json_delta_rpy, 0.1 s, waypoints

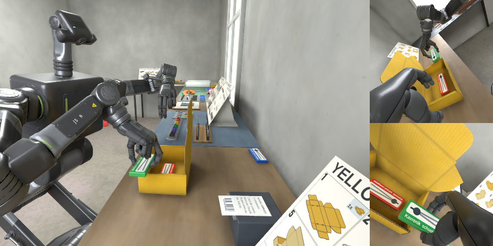R 443 -109 123, 0 0 -100, 97 24 0, 42, tips 15 14 124, 24 71 126, 6 71 125, -10 43 56, -22 42 50. L 369 192 195, 6 -16 -99, -34 93 -17, 60, tips 15 -9 124, 23 -84 126, 6 -84 125, -10 -40 66, -21 -39 59. Base. Camera 755 -638 421, -32 91 -28, 94 33 0

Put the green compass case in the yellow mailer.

{"right": {"position": {"x": 2.7, "y": 63.3, "z": -1.1}, "rotation": {"roll": 0.1, "pitch": 0.1, "yaw": 0.7}, "grip": 0.29, "thumb": {"thumb_x": 2.0, "thumb_y": 24.0, "thumb_z": -4.6}, "index": {"index_x": -1.0, "index_y": -13.7, "index_z": -3.3}, "middle": {"middle_x": -0.5, "middle_y": -11.6, "middle_z": -3.9}, "ring": {"ring_x": -0.1, "ring_y": -0.2, "ring_z": 0.0}, "little": {"little_x": 0.3, "little_y": 0.1, "little_z": -0.1}}, "left": {"position": {"x": 0.0, "y": -0.5, "z": -0.3}, "rotation": {"roll": -0.3, "pitch": -0.4, "yaw": -0.4}, "thumb": {"thumb_x": 0.4, "thumb_y": 0.0, "thumb_z": -0.2}, "index": {"index_x": 0.0, "index_y": -0.2, "index_z": 0.0}, "middle": {"middle_x": -0.1, "middle_y": 0.8, "middle_z": 0.1}, "ring": {"ring_x": 0.0, "ring_y": 0.1, "ring_z": -0.1}, "little": {"little_x": -0.2, "little_y": -0.9, "little_z": -0.4}}, "base": {"forward": -0.1, "left": -0.2, "turn_left": 0.0}}
